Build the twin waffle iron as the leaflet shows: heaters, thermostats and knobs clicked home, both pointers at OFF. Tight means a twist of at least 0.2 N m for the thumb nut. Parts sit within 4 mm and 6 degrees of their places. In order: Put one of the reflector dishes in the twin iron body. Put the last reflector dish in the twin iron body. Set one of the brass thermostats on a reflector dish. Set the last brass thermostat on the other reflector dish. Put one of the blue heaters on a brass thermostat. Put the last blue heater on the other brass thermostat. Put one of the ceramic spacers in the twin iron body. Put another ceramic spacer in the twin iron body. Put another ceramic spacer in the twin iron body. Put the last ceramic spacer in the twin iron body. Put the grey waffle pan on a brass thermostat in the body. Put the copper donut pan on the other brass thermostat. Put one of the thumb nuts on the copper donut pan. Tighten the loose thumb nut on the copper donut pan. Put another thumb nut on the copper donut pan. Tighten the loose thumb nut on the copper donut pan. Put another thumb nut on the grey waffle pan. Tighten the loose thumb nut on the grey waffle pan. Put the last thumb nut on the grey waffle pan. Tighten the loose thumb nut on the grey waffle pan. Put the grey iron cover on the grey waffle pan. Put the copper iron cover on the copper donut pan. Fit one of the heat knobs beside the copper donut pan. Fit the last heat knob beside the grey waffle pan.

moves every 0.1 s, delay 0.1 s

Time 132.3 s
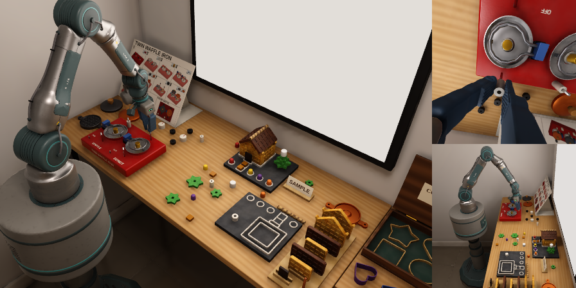C540 R434766588510599509433500574015e402623537

R500504499
R500502499
R500501498
R501500498
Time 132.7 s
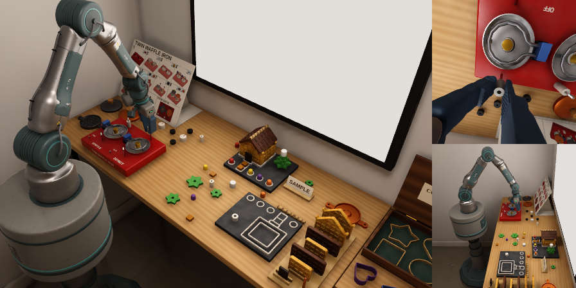C540 R435767588510599509433500574015e402624537

R500500499
R499500501
R498500499
R499499497
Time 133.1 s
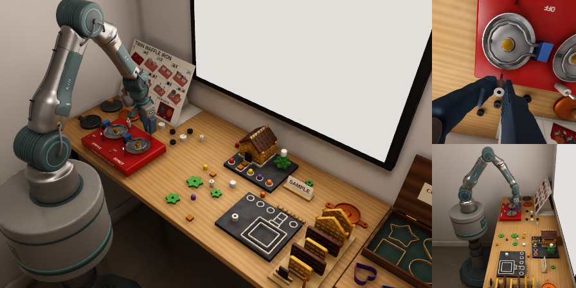C540 R435768588510599509433500575015e403624538

R500499498
R501499500
R500500500
R498500499
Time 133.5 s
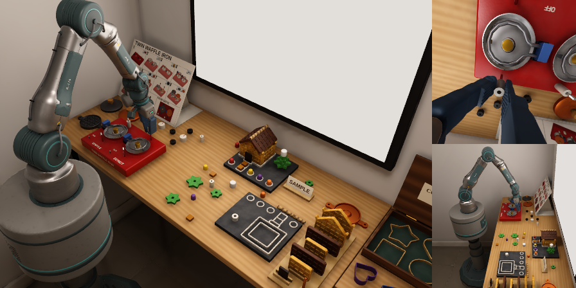C540 R435768588510599509433500574015e403624538

R498501499
R500501499
R500501499
hold
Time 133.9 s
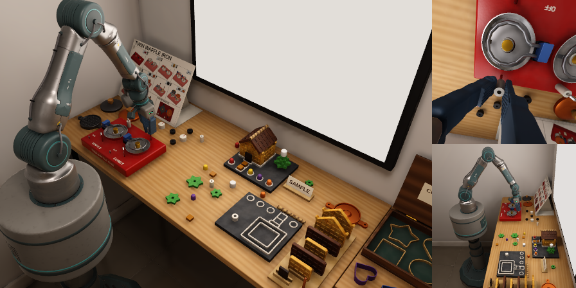C540 R434769588510599509433500574015e403625538

hold
R500503499
R500508499
R500514499
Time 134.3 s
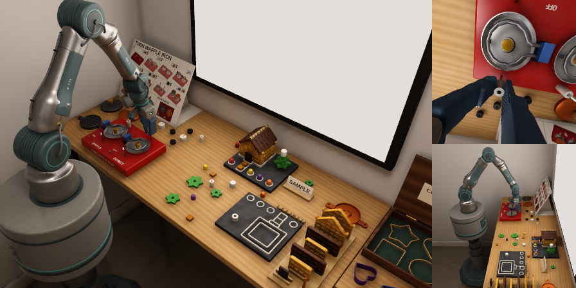C540 R434771588510599509433500574015e404626539

R500515499
R499514499
R499510499
R500506499
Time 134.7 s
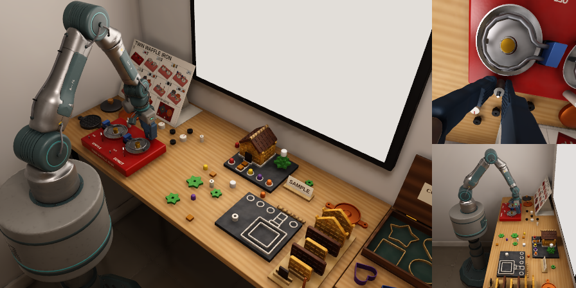C540 R434776588510599509433500574015e405629543

R500502499500500500510
R500499499500500500508
hold
hold
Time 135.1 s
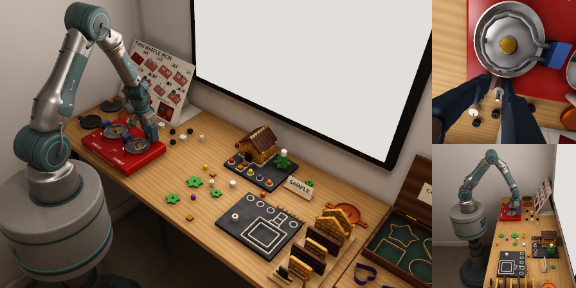C540 R434777588510599509433500574024e406630543

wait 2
R499498500
R498495500
R498485500
R500473500
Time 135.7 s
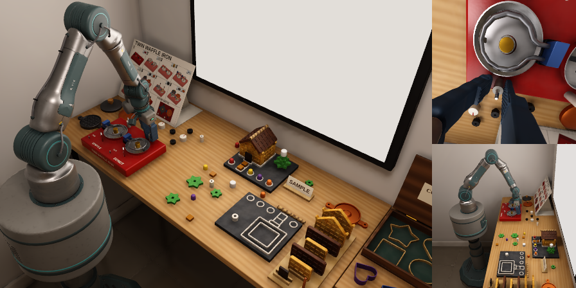C540 R434775589510599509433500574024e405628542

R509464501
R521463503500500501500
R538474507499500502500
R550487510498499503500
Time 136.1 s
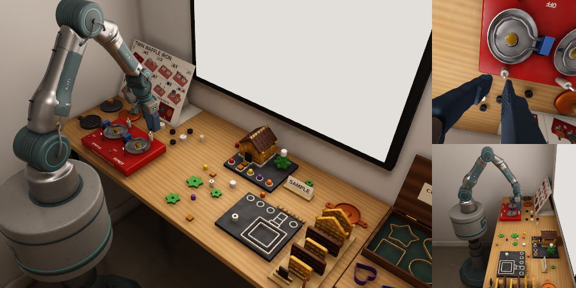C540 R442762590509599509433500574024e405623536

R557496511497499503500
R557498511497500503500
R556501511497500502500
R555505511498499502500
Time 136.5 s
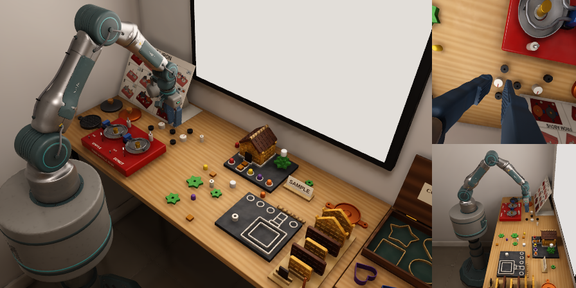C540 R465762595504600504433500574024e418633539

R553512510498499502500
R549518509498500502500
R537525507498500501500
R524528504499500500500
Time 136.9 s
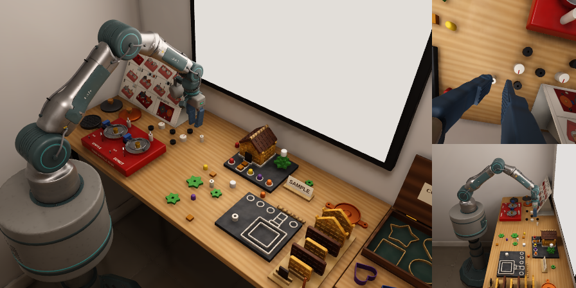C540 R485769599500600501432500573024e431648544

R511525501500500500500
R504519500
R501510500
hold
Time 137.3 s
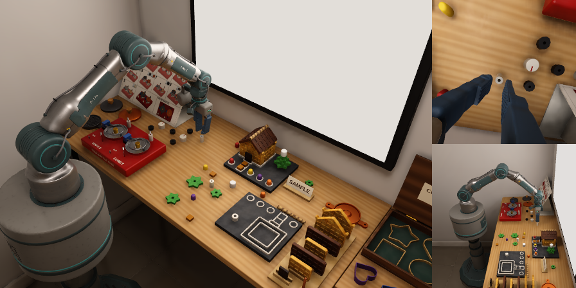C540 R488777600500600500432499573024e434655546

hold
hold
hold
R499505500499500500500
R499512499
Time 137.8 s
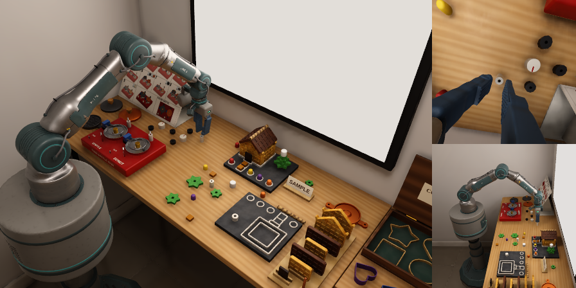C540 R488777600500600501432500573024e435655546

R499520499
R499522499
R499519499
R499514499
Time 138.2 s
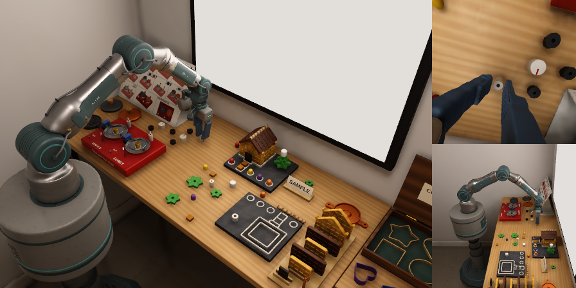C540 R488786600500600499432500573024e436661548

R500507499
hold
hold
R499499499500500500484
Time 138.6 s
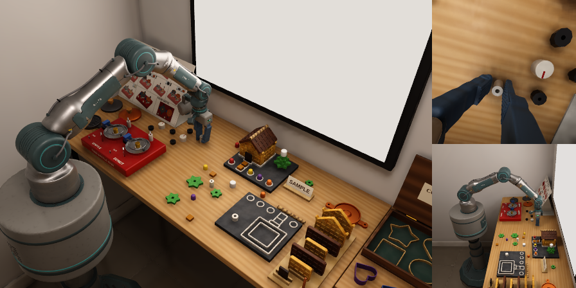C540 R488789600500600500432500573024e437662549

hold
hold
hold
hold
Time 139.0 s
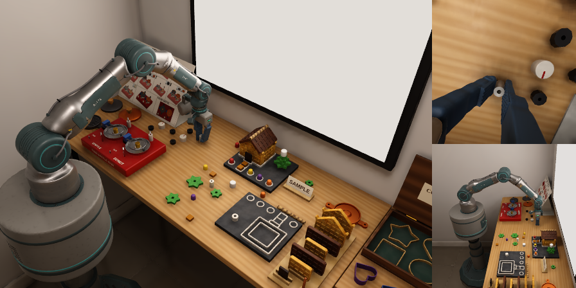C540 R488789600500600499432500573016e437662549

hold
R499487499
R499474499
R495458497
R488451494
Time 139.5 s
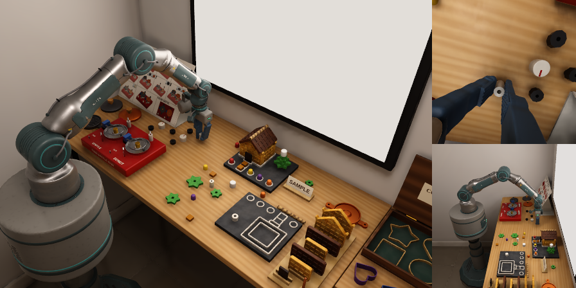C540 R488783600500600500432500573016e435656547

R477451489
R467459483
R458469478
R454477476
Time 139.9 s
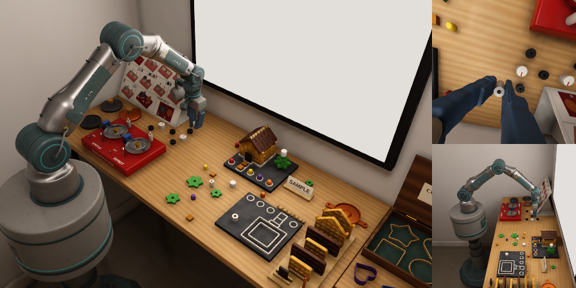C540 R478765595500600500432500573016e425639540

R451484475500500501500
R450489474
R449493473
R448496473500501501500
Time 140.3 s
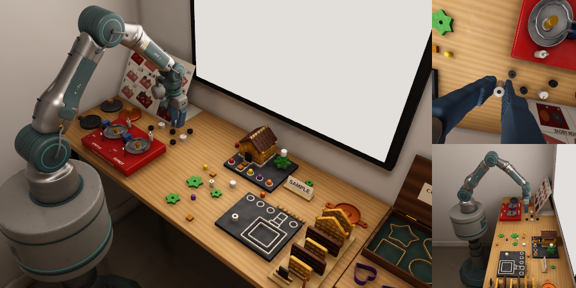C540 R458759585500600500432500573016e413626533

R448498474
R449499474
R449500473
R449500473
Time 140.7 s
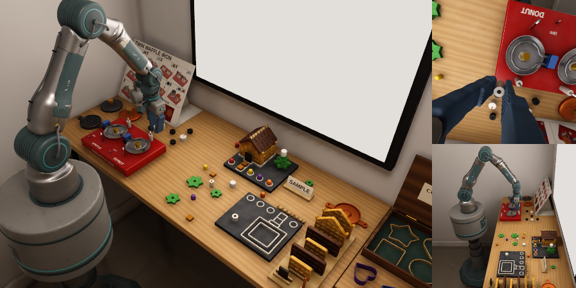C540 R437759575500600501433499574016e403618527

R450500474
R453501476
R459503478
R467504482
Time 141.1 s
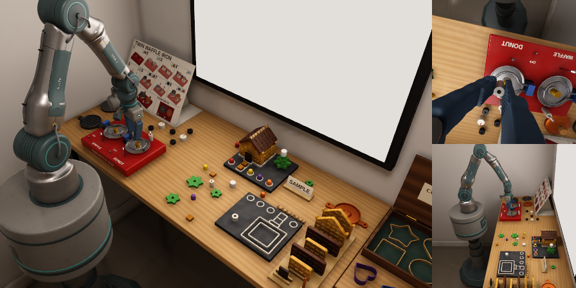C540 R418760565500600501433499574016e394613523

R478506488
R488508493500501501500
R495506497
hold
